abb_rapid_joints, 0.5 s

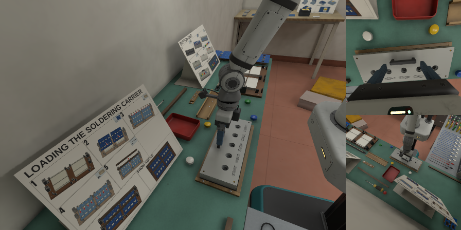R joints -11 31 126 0 23 18, 472 84 885, 0 0 -100, -11 -99 0, 92. Torso joints 539. Base. Camera 451 613 1370, 30 -73 -61, -94 -33 -6
MoveAbsJ [-11.5,30.8,125.7,0.0,23.2,17.9], vmax, fine, tool0;
g_MoveTo 92.3;
Set_torso [538.6];
Set_base [0.0,0.0,0.0];

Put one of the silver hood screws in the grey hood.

MoveAbsJ [-10.7,29.1,125.2,0.1,25.5,15.7], vmax, fine, tool0;
g_MoveTo 52.3;
